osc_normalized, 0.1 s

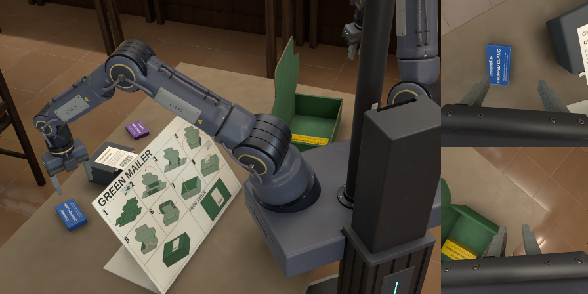R 486 -295 223, 26 -2 -97, 0 -100 2, 26. L 378 647 113, 0 0 -100, 27 -96 0, 81. Base. Camera -784 532 1093, 74 -20 -64, -33 -94 -8

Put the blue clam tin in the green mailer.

[0.000, 0.000, 0.000, 0.000, 0.000, 0.000, 0.53, -0.024, 0.067, -0.022, 0.000, 0.000, 0.000, -0.53, 0.000, 0.000, 0.000]
